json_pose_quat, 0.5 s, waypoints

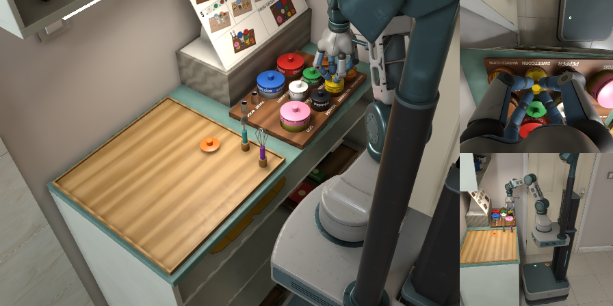R 341 -449 904, 0 0 -100, 71 70 0, 21, tips 0 -20 156, 20 0 156, 0 20 156, -20 0 156. Base. Camera -188 668 1838, 46 -53 -72, -80 -60 -7
{"arm": {"position": [0.341, -0.449, 0.904], "rotation": [0.002, -0.387, -0.922, -0.001], "gripper": 0.021, "thumb": [0.000, -0.020, 0.156], "index": [0.020, 0.000, 0.156], "middle": [0.000, 0.020, 0.156], "ring": [-0.020, 0.000, 0.156]}, "base": [0.000, 0.000, 0.000]}

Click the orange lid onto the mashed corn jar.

{"arm": {"position": [0.383, -0.377, 0.935], "gripper": 0.036, "thumb": [0.000, -0.028, 0.157], "index": [0.028, 0.000, 0.157], "middle": [0.000, 0.028, 0.157], "ring": [-0.028, 0.000, 0.157]}, "base": [0.000, 0.000, -0.001]}
